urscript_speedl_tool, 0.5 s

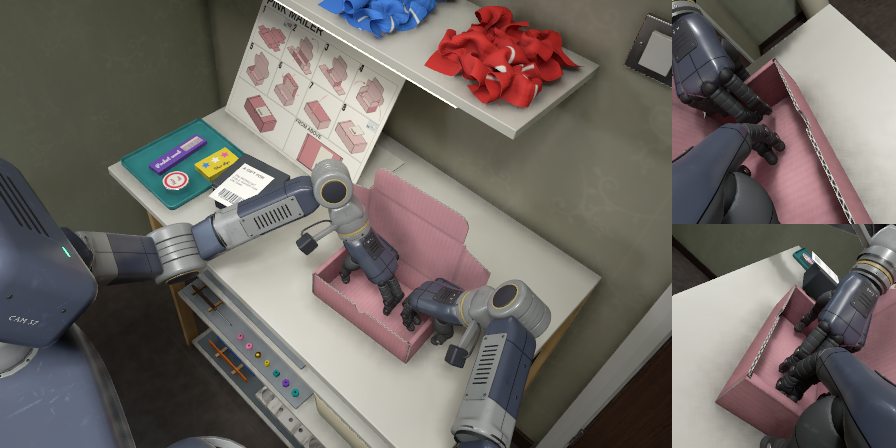R 190 896 535, -3 99 10, -75 -9 66, 31, tips 15 16 124, 24 63 125, 7 62 125, -10 43 57, -22 40 54. L 92 905 617, -7 100 7, -81 -9 58, 78, tips 15 -5 124, 23 -102 122, 6 -93 124, -10 -40 66, -21 -39 59. Base. Camera 925, 3 76 65, 100 -4 0

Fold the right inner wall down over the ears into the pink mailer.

speedl(in_tool([-0.001, 0.000, -0.008, -0.01, 0.00, 0.00]), a=5) # right
rq_move(171) # right
set_thumb([0.000, 0.015, 0.000]) # right
set_index([-0.002, -0.006, 0.003]) # right
set_middle([0.000, 0.000, 0.000]) # right
set_ring([-0.001, -0.003, 0.017]) # right
set_little([0.001, 0.000, 0.002]) # right
speedl(in_tool([-0.001, 0.001, -0.010, 0.00, 0.00, 0.00]), a=5) # left
rq_move(66) # left
set_thumb([0.000, 0.000, 0.002]) # left
set_index([-0.001, 0.018, 0.003]) # left
set_middle([0.000, 0.006, 0.003]) # left
set_ring([0.000, 0.000, 0.000]) # left
set_little([0.000, 0.000, 0.000]) # left
set_base([0.000, 0.000, 0.000])
